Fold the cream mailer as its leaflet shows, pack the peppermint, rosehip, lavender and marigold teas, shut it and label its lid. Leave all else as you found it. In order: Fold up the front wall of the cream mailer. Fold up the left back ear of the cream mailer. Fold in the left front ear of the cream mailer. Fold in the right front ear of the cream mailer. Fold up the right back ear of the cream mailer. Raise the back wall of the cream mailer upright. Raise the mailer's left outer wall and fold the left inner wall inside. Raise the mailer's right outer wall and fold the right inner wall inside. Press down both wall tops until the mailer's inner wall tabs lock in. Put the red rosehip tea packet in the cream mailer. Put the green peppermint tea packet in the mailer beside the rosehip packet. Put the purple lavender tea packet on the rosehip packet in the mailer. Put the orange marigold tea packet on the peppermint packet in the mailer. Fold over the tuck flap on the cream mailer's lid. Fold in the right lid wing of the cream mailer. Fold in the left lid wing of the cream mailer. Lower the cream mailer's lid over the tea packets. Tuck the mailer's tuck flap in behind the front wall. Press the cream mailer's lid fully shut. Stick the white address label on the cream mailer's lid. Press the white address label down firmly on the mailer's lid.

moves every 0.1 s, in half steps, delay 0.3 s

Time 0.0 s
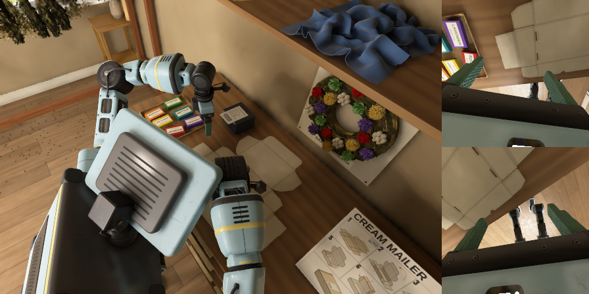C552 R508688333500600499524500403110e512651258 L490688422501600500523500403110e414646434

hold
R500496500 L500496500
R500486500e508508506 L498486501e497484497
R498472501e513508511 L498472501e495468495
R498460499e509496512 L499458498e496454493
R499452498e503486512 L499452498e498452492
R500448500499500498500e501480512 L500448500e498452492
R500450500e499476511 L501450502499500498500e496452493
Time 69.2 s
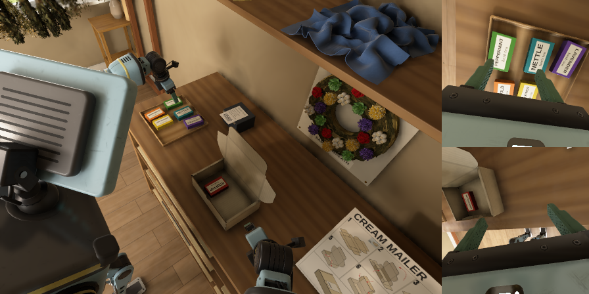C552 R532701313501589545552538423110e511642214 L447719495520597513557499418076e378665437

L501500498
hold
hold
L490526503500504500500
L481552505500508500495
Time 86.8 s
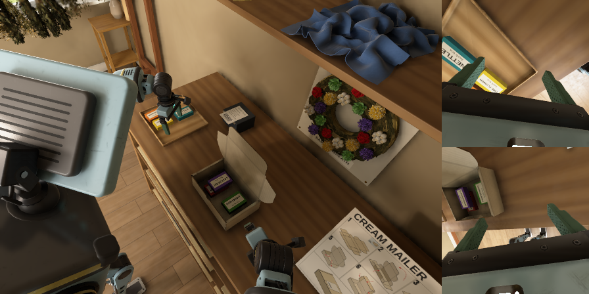C552 R532701313501589545552538423110e511642214 L452717451509600500459504409106e373663438

L422512596502542508500
L430518587502538508500e494496500
L457514555502524506500
L487504520
hold
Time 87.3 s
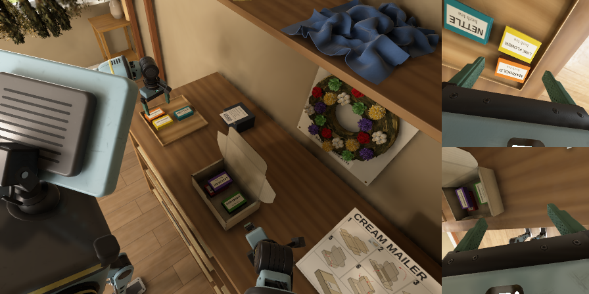C552 R532701313501589545552538423110e511643214 L431719477501600499427501431106e364663438

hold
hold
hold
L496528501
L490554501500500500495
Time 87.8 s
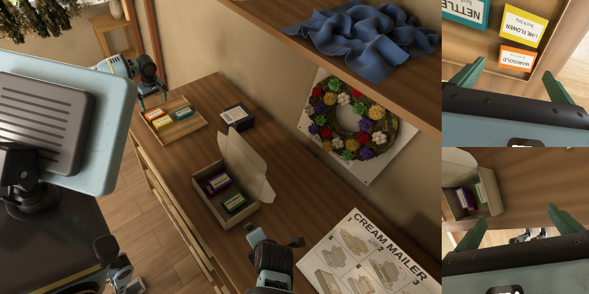C552 R532701313501589545552538423110e511642214 L427720482500600500423500437106e364662438

L488562501
L492552502500500500495
L498544501500502500495
L499536498500502500495
L500520500500500500495
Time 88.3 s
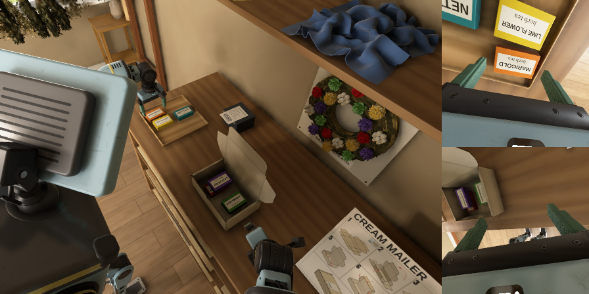C552 R532701313501589545552537423110e511642214 L425730482500600500423500437097e363665438

L500506500500500500497
hold
L500500500502500499495
L500500500
L500500500500500500495
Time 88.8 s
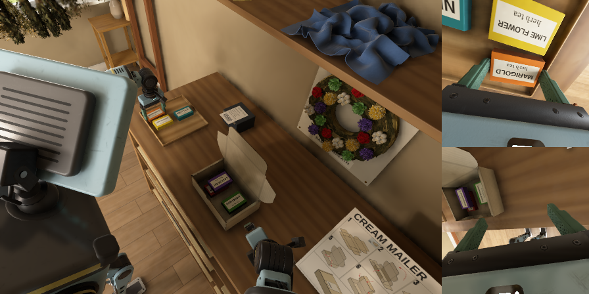C552 R532701313501589545552538423110e511642214 L425737482499600500422499437089e364668438

hold
L500496500500500500495
L500480500500500500504
L500462500
L500454500
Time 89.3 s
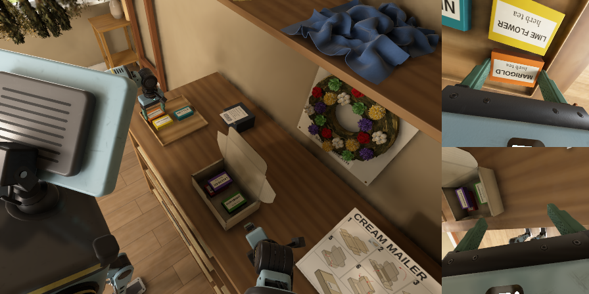C552 R532701313501589545552538423110e511642214 L425737482500600500422500437084e364668438

L500458500
L500472500
hold
hold
hold
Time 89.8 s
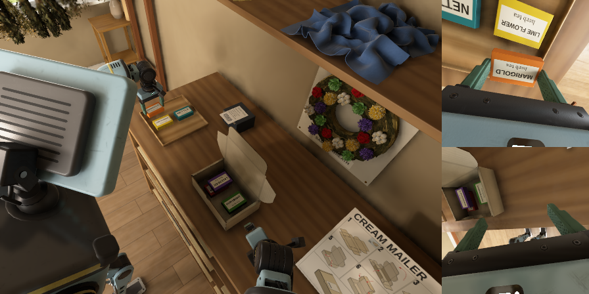C552 R532701313501589545552538423110e511642214 L425727482500600501422500437083e363665438

L534492456e504492501
L569484411e515490502
L584478390500502500500e530494502
L580478391e537500500
L578478392e543498499
L576480390500502500500e555498497
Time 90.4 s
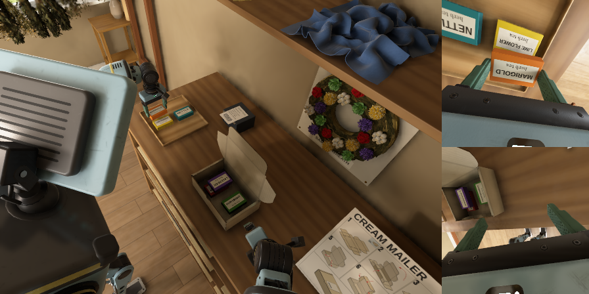C552 R532701313501589545552537423110e511642214 L432725473500600501422500437083e364664438

L576478390e559498494
L575478388500502500500e568496492
L575478386e573496486
L573478387498504501500e578498481
L572478389e582496476
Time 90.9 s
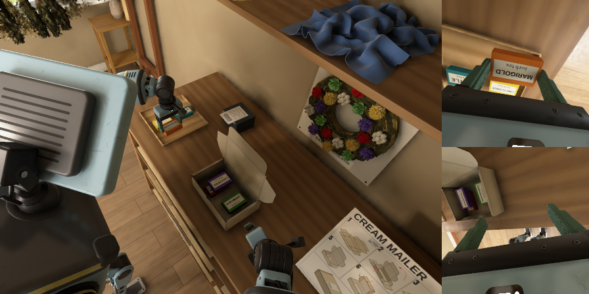C552 R532701313501589545552537423110e511642214 L453719444499600501421500438083e376663438

L571484386500504500500e587496470
L572484385e591496461
L575488386499504498500e593496452
L576494392e593498444
L580502391500502500500e596500433
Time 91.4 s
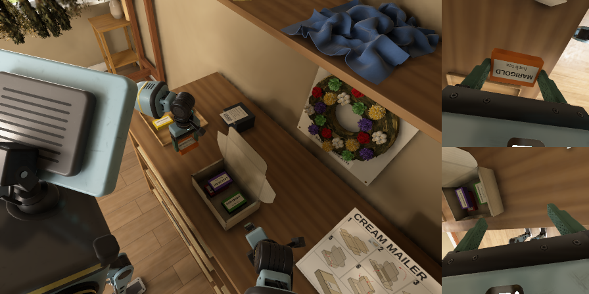C552 R532701313501590545552537423110e511642214 L471714416499600500420499440083e398662432

L585506394500502500500e596500420
L589508399499504498500
L587512408
L583518415
L569530434502502499500
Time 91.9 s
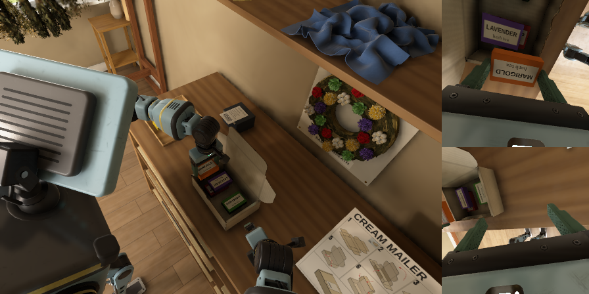C552 R532701313501590545552537423110e511642214 L494713383499600500418499442083e424662415

L551540453
L530552473
L514558490499500498500
L504556501
L502546501e498516494
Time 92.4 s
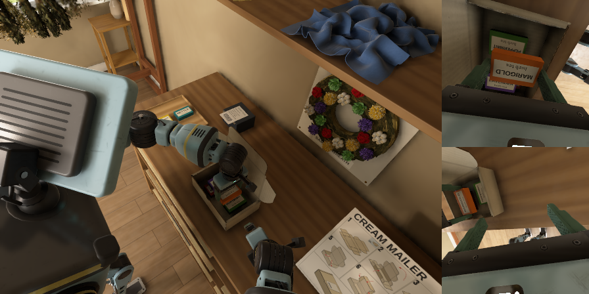C552 R532701313501589545552537423110e511642214 L513719363499600501417499444083e442664390

L500524500
L500506500
hold
hold
hold
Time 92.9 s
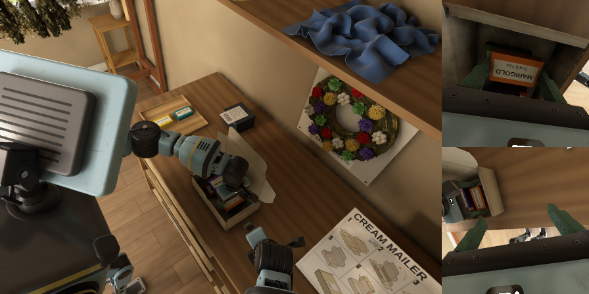C552 R532701313501589545552537423110e511642214 L515731362499600500417500444083e443670386

hold
hold
L498500501
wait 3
L500500500500500500514
hold
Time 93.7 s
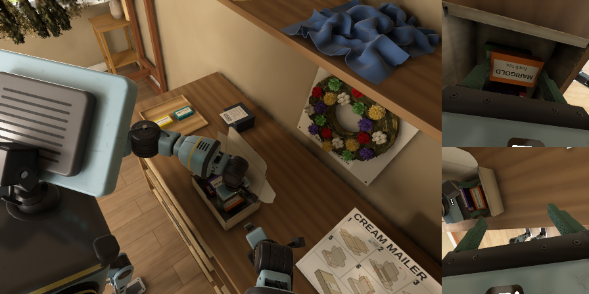C552 R532701313501589545552538423110e511642214 L515731362500600500417500444083e443670386

hold
hold
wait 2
L500484500
L500458500
L500436500
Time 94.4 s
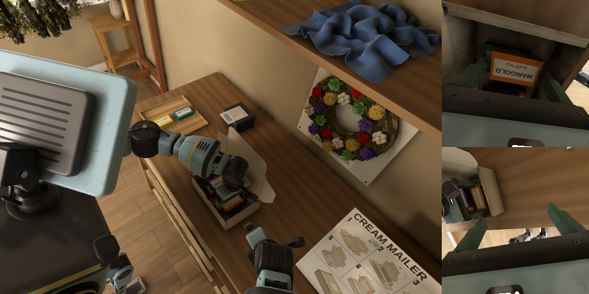C552 R532701313501589545552538423110e511642214 L515731362500600500417500444097e443670386

L500432500
L493444506498488499495
L482462517495468497500
L474474528495452497495
L472480528495448497500e469490554
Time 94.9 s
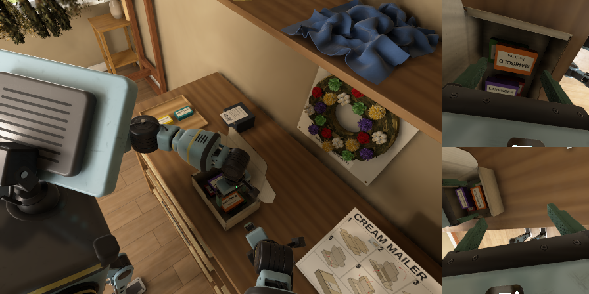C552 R532701313501589545552538423110e511642214 L515720361500600500417500444097e443664388

L472480526495448495495e470494552
L472478528495448495500e466498551
L470480529493446496495e466500549
L473480530493446496500
L473480530493448498495
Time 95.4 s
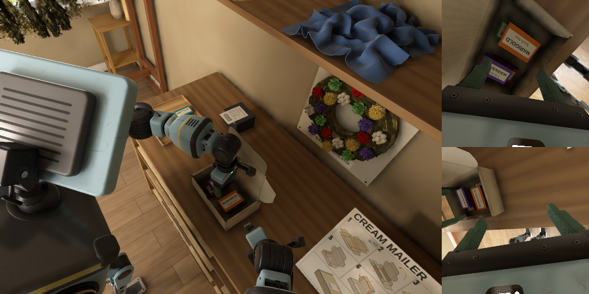C552 R532701313501589545552538423110e511642214 L509712368504600497445499416083e436662400

L472478528495448497500
L472480528495446495495
L472478528495448495500
L471480531493448496495
L473478530493448496500e465490532
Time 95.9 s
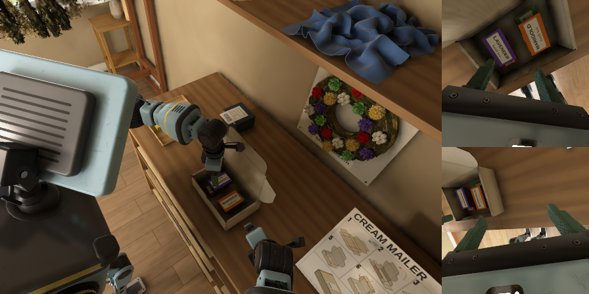C552 R532701313501589545552538423110e511642214 L502707375509599494487495401073e427662412

L473478530495446497495
L473478530495446497500
L477484523495460497495
L489494511498482499500
L499498502500496500497
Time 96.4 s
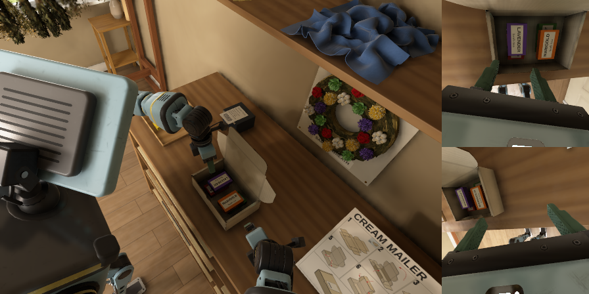C552 R532701313501589545552538423110e511643214 L495701383517598494535489407058e418660421

L502500499500500500500
hold
R505494511499486496460 L494488493499514498500
R514484529499464490460 L485468481503538495500
R520478544500448485460 L479454477504554493500
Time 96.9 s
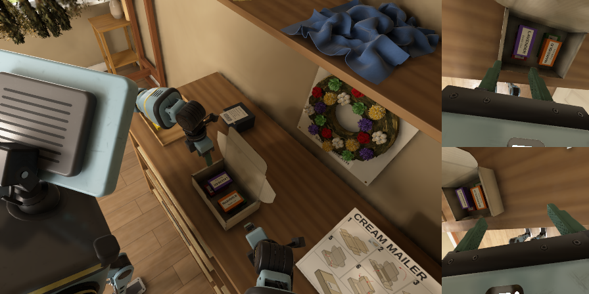C552 R532701313501589545552538423110e511643214 L491698387519598496555486418050e414660424

R523476548500442484460 L473450476504560491500
R523476548500440484468e519486563 L469450484504560491500e477480515
R523474548500440484500 L466452490504562491500e475480515
R523474548500440484500 L470452498504562493500e478482512
R523478546500442484500 L477454506502560493500
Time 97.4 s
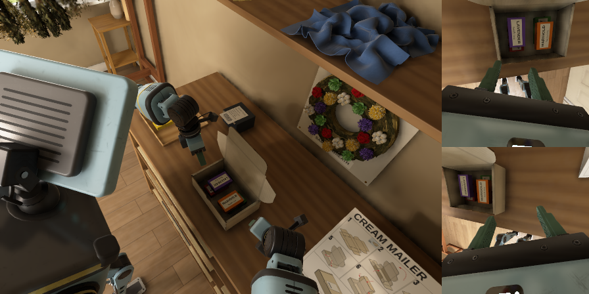C552 R536697321495590544578531445068e515641223 L487690382522597491523486404050e411658426

R525476545499442482500 L493454514502560491500
R523478546499442482500 L511456524504560491500
R523476548499442482500 L534456534504558493500
R525476545500442484500 L559458540504554493500
R526478543500444484500e494492578 L575466540504546493500
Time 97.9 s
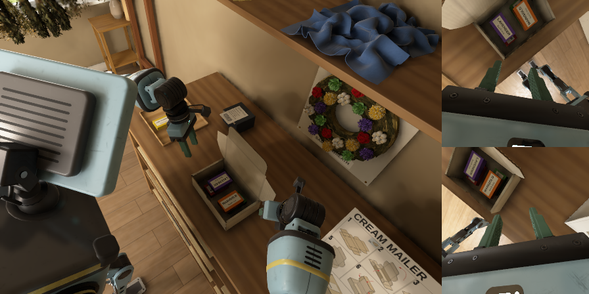C552 R542690333485591538598518495050e519639241 L480677382523596482467490406050e406653429

R523480539500448485500 L583472538502538493500
R520480534501456487500 L584478533503530495500
R512490520500474492500 L571484526503520495500
L559488519503514497500
L550490517503510497500
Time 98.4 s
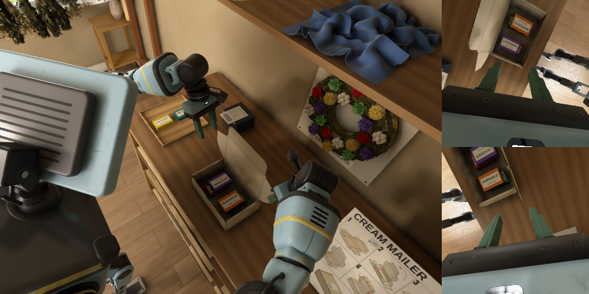C552 R548684345481594529589503546050e519638263 L496666393519595475428496431050e417648421

L550492516503510497500
R500500500500500500500 L541494514501508498500
L522498506
hold
L501500502502500499500
